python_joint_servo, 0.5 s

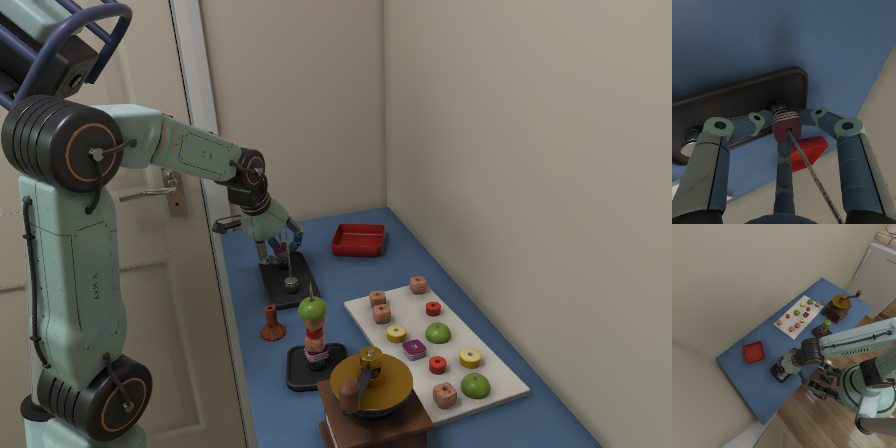R joints -30 -13 122 -5 33 -4, 376 216 51, 36 27 -89, 72 53 45, 32, tips 0 -22 145, 22 14 146, -20 12 146. Torso joints 84. Base. Camera -15 -738 605, 43 79 -44, 86 -51 -5
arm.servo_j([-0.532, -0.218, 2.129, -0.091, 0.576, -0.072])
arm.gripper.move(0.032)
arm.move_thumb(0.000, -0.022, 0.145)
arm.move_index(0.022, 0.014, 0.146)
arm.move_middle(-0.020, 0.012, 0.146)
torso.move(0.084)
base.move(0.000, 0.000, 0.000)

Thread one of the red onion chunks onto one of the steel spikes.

arm.servo_j([-0.533, -0.212, 2.128, -0.091, 0.574, -0.070])
arm.gripper.move(0.037)
arm.move_thumb(0.000, -0.025, 0.145)
arm.move_index(0.025, 0.015, 0.146)
arm.move_middle(-0.023, 0.015, 0.146)
